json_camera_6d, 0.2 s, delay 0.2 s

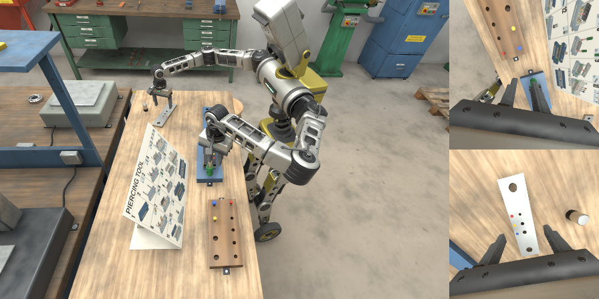R -354 -257 1379, -5 69 72, -97 -22 14, 78. L -36 41 890, -5 69 72, -89 -35 27, 29. Base. Camera 921, 5 -68 -73
{"right": {"position": [-0.354, -0.257, 1.379], "rotation": [-0.253, 0.693, -0.675, -0.966, -0.219, 0.136], "gripper": 0.078}, "left": {"position": [-0.036, 0.041, 0.890], "rotation": [-0.444, 0.631, -0.636, -0.895, -0.354, 0.272], "gripper": 0.029}, "base": [0.000, 0.000, 0.000]}

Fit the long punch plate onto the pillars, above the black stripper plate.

{"right": {"position": [-0.353, -0.236, 1.397], "rotation": [-0.253, 0.693, -0.675, -0.966, -0.221, 0.136], "gripper": 0.078}, "left": {"position": [-0.036, 0.041, 0.890], "rotation": [-0.444, 0.631, -0.636, -0.895, -0.354, 0.272], "gripper": 0.029}, "base": [0.000, 0.000, 0.000]}
